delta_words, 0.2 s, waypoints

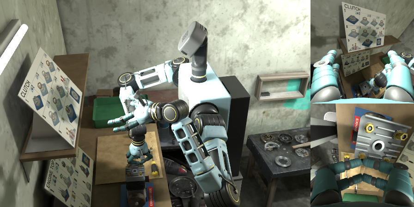R -111 1098 1157, -2 100 9, -96 0 -28, 0, tips 19 -9 108, 19 8 108, -19 5 108, -19 -5 107. L -136 665 954, -82 32 47, 41 -23 88, 112, tips 19 66 131, 19 -66 131, -19 -66 131, -19 66 131. Base. Camera 1305, -2 55 83, 100 3 0

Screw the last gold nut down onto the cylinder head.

R right 14 down 2 near 2 tipaway 1 cw 40 close 1t500508494i500489492m500491493r500509493 L right 0 tipaway 0 B500500500
